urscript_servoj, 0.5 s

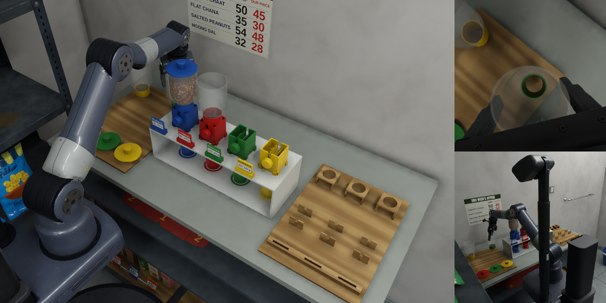R joints -10 58 42 11 70 -48, 703 157 153, 15 21 -97, 82 -57 0, 89. Torso joints 541. Base. Camera -262 -751 1053, 59 42 -69, 58 -81 1
servoj([-0.1759, 1.0071, 0.7332, 0.1988, 1.2209, -0.8366])
rq_move(49)
set_torso([0.541])
set_base([0.000, 0.000, 0.0000])

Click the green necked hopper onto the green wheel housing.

servoj([-0.2244, 0.6839, 1.0672, 0.1902, 1.2022, -0.7891])
rq_move(79)
